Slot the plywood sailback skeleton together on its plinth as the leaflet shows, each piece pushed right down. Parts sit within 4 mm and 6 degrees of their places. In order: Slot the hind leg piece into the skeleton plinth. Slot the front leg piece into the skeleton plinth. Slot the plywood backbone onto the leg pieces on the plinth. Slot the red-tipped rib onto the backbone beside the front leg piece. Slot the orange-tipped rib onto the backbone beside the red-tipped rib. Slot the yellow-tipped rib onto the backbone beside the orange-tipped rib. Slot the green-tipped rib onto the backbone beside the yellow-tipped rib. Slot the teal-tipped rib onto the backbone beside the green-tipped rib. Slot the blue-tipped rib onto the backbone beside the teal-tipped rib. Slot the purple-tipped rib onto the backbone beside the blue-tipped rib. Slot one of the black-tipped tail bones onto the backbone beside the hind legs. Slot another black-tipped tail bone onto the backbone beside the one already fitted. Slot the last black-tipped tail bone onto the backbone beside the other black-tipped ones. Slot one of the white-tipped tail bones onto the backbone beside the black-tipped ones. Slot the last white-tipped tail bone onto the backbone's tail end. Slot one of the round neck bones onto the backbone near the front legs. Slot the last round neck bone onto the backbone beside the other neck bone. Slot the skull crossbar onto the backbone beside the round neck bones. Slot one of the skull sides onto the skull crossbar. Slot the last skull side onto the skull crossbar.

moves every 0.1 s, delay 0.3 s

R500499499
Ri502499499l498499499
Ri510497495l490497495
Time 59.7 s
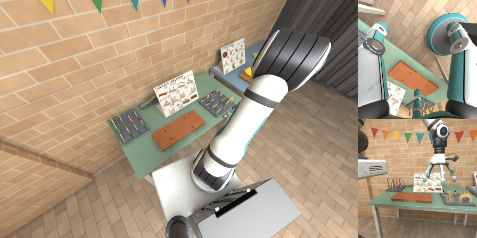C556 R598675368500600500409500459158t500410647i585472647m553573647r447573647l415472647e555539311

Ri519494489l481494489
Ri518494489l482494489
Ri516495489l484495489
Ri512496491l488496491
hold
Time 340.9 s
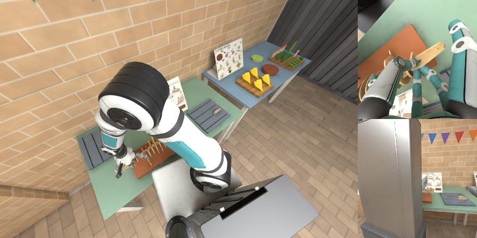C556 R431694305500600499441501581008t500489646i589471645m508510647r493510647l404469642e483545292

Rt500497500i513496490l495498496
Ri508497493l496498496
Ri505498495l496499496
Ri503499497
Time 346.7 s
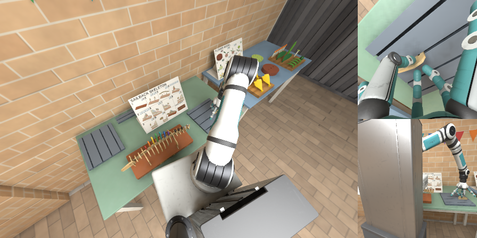C556 R579713416500600500437500578017t500483646i612463629m510513647r490513647l388464629e557575351

Rt500504500m497496500r503496500
Rt500504500m496495499r504495501
Rt500499500m495494501r501499499
Rt500503498m495494500r503497497
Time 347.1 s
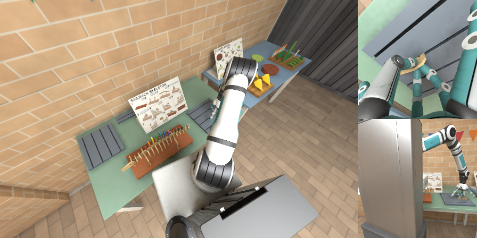C556 R579715416500600500437500578007t500488646i612463629m508509647r493509647l388464629e557576352

R499497498t500509495i498501502m494493494r506493494l503501503
R500494498t500514492i496502504m491490489r509489492l506502505
R500490499t500515491i494502505m491489488r510489491
R500487499t500514492i494502505r509488491l506502505
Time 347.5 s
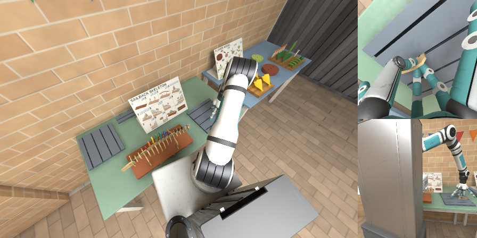C556 R579715416500600500437500578005t500488647i612463629m506507650r494507648l388464629e557576352

R500488499i494502505m491489491r509488491l506502505
R500490499i494502505l506502504
Ri494502504l506502504
R499497499i494502504l507502504
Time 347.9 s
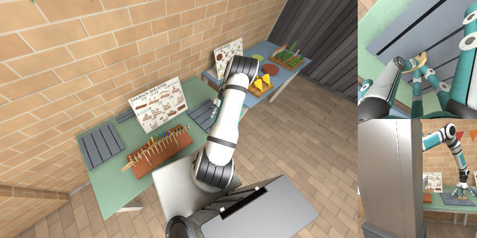C556 R579711416500600500437500578003t500490646i607465634m506507647r495507647l393466634e556574350

Ri493502504m491490492l507502504
Ri493502504l507502504
Ri493502504r510488491l506502503
R497498499500499500500i494502503l506502503
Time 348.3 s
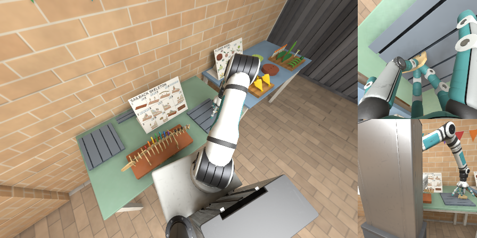C556 R579709416500600500437500578003t500490646i599468640m506507647r495507647l402468640e556572350

R491496498500496500500
R477490495500490499500
R462483492501484499500
R448475489501478500500i499500501m491491493r510487490
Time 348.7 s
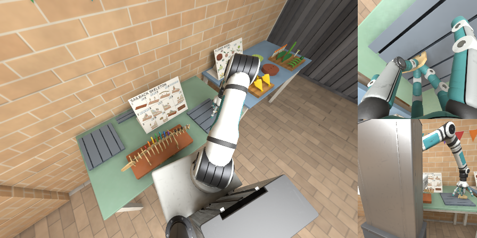C556 R578709416500600500436500577003t500490646i591470644m506507647r495507647l410471644e555571349

R440470485500473500500
R437467483500471499500
R438465481500471500500
R439465480500471500500
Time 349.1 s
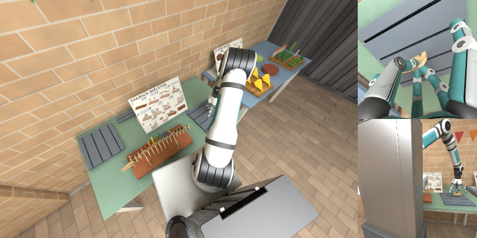C556 R560701412500600501418500557003t500490646i590471645m507507648r495507647l411471645e543560344

R441465478500471500500
R442466476500471500500
R443468475500471501500
R444474473500471501500m492491493r511486489
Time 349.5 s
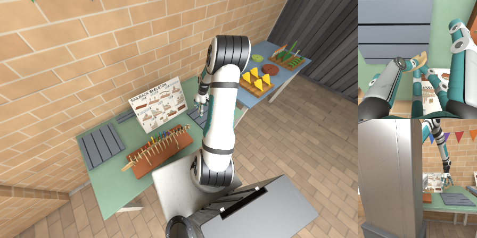C556 R534686404501600502401501516003t500490646i589471645m507507648r495507647l411471645e530547332

R446480471500471501500
R447487470500470501500t501514492m490488491
R448493468501470501500
R449497466501471501500
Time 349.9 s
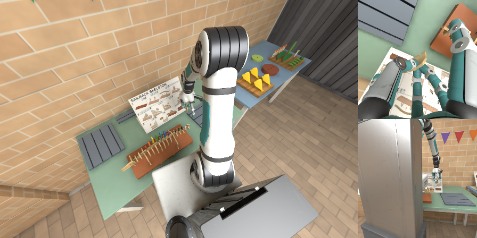C556 R509674393500600503404501473003t500490646i589471645m507507648r495507647l411471645e522539319

R451499464500471501500
R452499463500471501500
R453499462500471501500
R454499459500471502500
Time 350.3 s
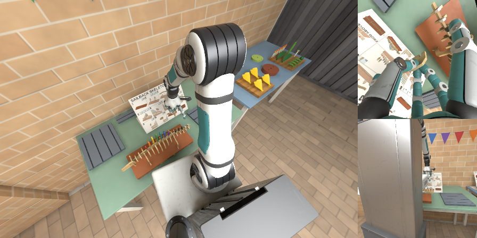C556 R486671379499600505425502434003t500491646i589471645m507507648r495507647l411471645e516536310

R455499458500471502500
R457500456500471501500
R458500454499471501500
R459500453499471502500
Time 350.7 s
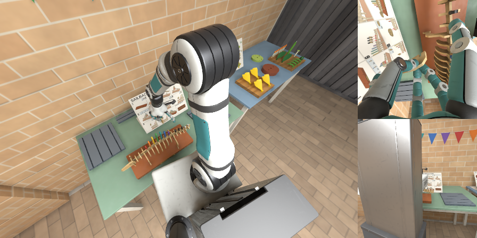C556 R465671362496600504460502408003t500491646i589471645m507507648r495507647l411471645e511535303

R460501452499471502500r510485489
R461505449500471502500
R463510448500471502500
R466517448499472502500
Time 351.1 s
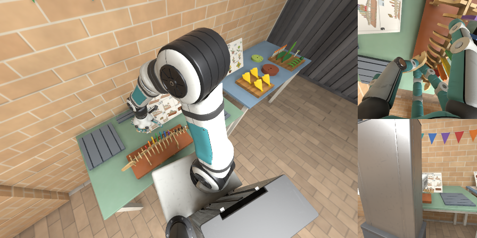C556 R447672343494600502503502400003t500491646i589471645m507507648r495507647l411471645e505535298

R469520452499475502500
R477520463499481501500
R485517475499487501500
R493511487499494501500
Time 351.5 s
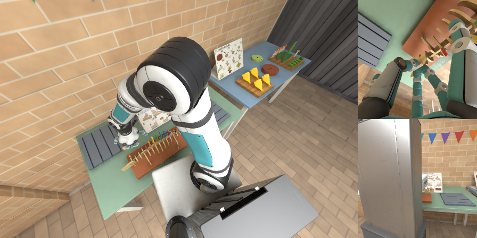C556 R431677320493600499544502410003t500490646i589471645m506507648r495507647l411471645e495538294

R499505496499498501500
hold
R501499500
Rm489489491r509485489
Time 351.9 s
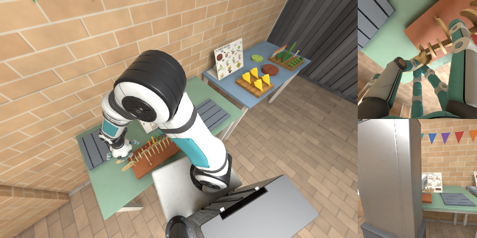C556 R426684311493600498558502418003t500490646i589471645m506507648r495507647l411471645e490541293

hold
hold
hold
R502499500
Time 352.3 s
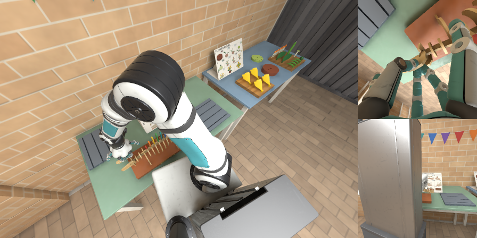C556 R425684311492600497558502419003t500490646i589471645m506507648r494507647l411471645e490541293

R503499500
hold
hold
hold
R501500500
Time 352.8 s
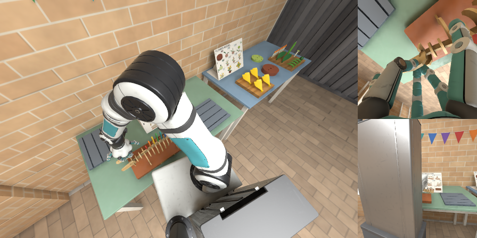C556 R426684311492600497558502419003t500490646i589471645m506507648r494507647l411471645e490541293

R501501500500499500500
R501501500501499499500
hold
R501501500500500500500
R501503500
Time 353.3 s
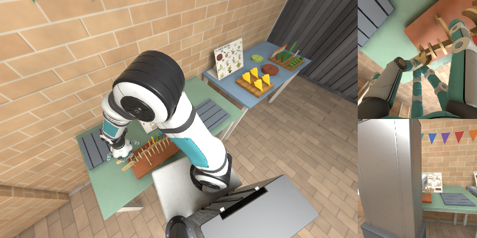C556 R426684311493600497559502419003t500490646i589471645m506507648r494507647l411471645e489541293

R501505500
R501505500
R501505500
R501505500
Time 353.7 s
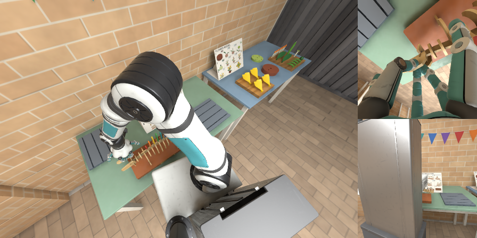C556 R426686311493600497559502419003t500490646i589471645m506507648r494507647l411471645e488542294

R502505499
R502504499
R501504499
R501505500
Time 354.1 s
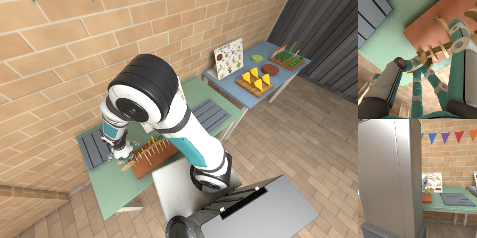C556 R426689311493600497559502419003t500490646i589471645m506507648r494507647l411471645e486543294

R501505500
R501505500
R502505500
R502505500
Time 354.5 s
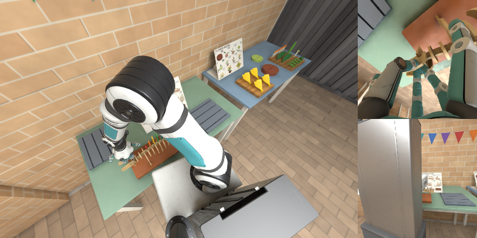C556 R426691311493600497559502419003t500490646i589471645m506507648r494507647l411471645e485544295

R501504499
R501503499
hold
hold
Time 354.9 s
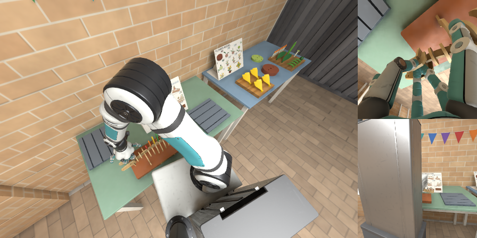C556 R426694311493600497559502419003t500490646i589471645m506507648r494507647l411471645e483545295

R501499500
Rt500512493m490489491r508485490
Rt500506497m495495496r504493496
Rt500500499m501500500r501500500
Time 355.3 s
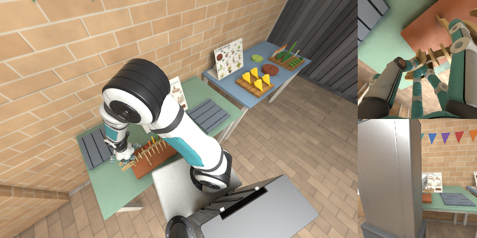C556 R426694311493600497559502419003t500490646i589471645m506507648r494507647l411471645e483546295

Rt500499500r500501500
Rm500501500
Rt500500499m500501499r500501499
Rt500499499m501502499r499501499
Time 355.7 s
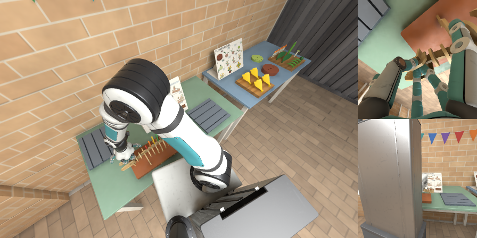C556 R426694311493600497559502419006t500488647i589471645m507508648r493508648l411471645e483546295

Rt500495499i503499499m503505499r497504499l497499499
Rt500491500i513496492m504507500r495507500l488496493
Rt500490500i516495490m506508500r494509500l487496492
Ri516495489m504506500l487496492
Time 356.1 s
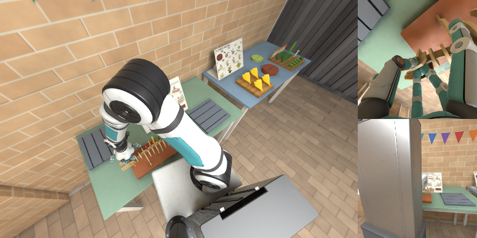C556 R426694311493600497559502419010t500486646i590470645m508510647r492509647l410471645e483546295

Rt500497500i512496491l490496493
Ri507498494l492497494
Ri504499496r500501500l493498494
Rr500501500
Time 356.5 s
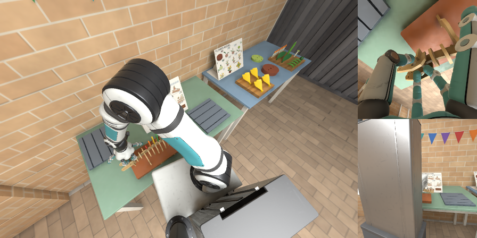C556 R426694311493600497559502419029t500477646i608465633m513518647r487517647l395466636e483546295

Ri504499497l496499497
Ri504499496
R501498500i503499497
hold
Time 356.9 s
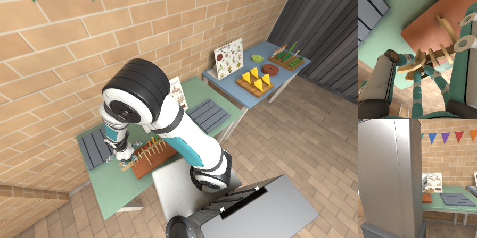C556 R426694311493600497559502419030t500477646i610464632m513518647r486518647l388464630e483546295

R501495500
R502491499
R502482499
R501473500
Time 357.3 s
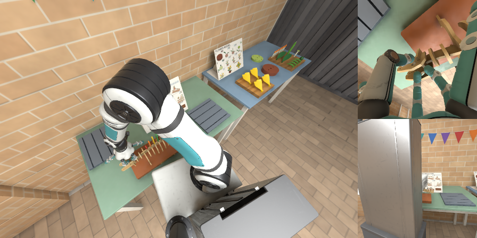C556 R426693311493600497559502419030t500477646i613463629m513518647r486519647l387463629e483545295

R501473500
R502481499
R502490499
R501496500
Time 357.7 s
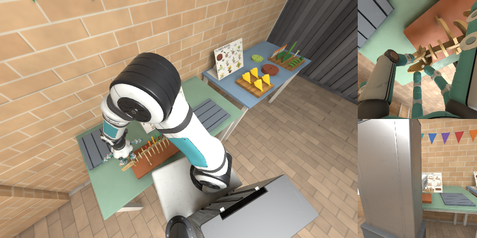C556 R426684311492600497559502419030t500477646i613463629m513518647r486519647l387463629e490541293

hold
hold
Rm501501500r500501500
R502495499t500496500m503504500r498504500
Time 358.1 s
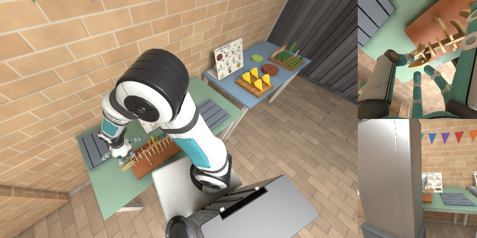C556 R426681311493600497559502419030t500477646i613463629m513518647r486519647l387463629e492540292

R503489499t500493500m505507500r496506500
R507477498500500499500t500490500m506508500r494508500
R511464497501500498500t500489500m506509500r493509500
R515455495501500497500t500489500m507509500r493510500
R516451494501500496500t500489500m507510500r493510500
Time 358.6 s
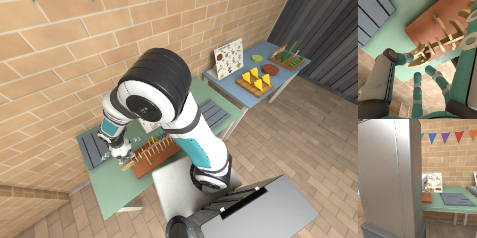C556 R427678311493600497559502419040t500471646i613463629m517523647r484523647l387463629e496538291

R515453495501500496500t500489500m507510500r493510500
R513459497501500497500t500489500m507510500r493509500
R508473498t500491500m505508500r494507500
R504485499500500498500t500495500
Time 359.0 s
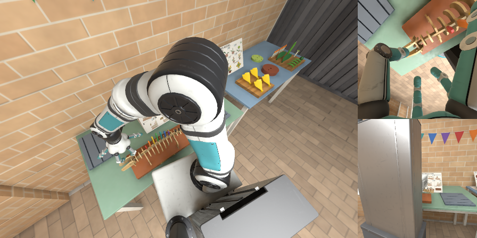C556 R432659309497600499559501419068t500457646i613463629m525534647r476534647l387463629e511532285

Rm502502500
R501498500
hold
hold
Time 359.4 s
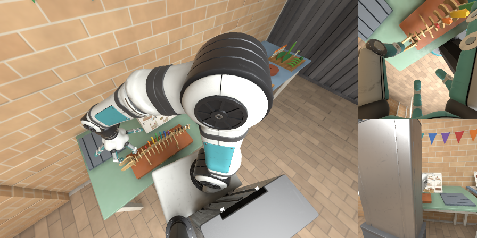C556 R435649308500600500558500419088t500447646i613463629m530542647r469542647l387463629e517530284

hold
hold
hold
hold
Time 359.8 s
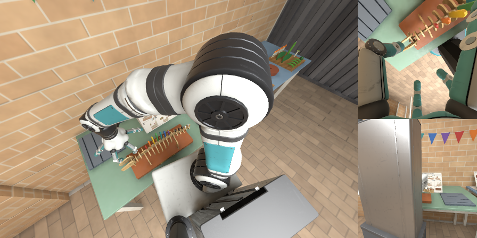C556 R435649308500600500558499419089t500447646i613463629m531542647r469542647l387463629e517530283

hold
hold
hold
hold
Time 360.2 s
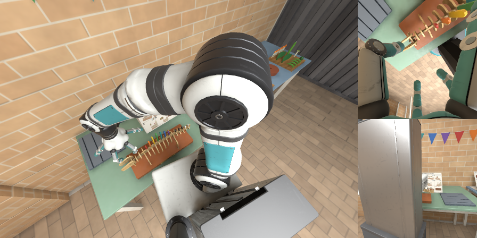C556 R435649308500600500558499419089t500447646i613463629m531542647r469542647l387463629e517530283

done
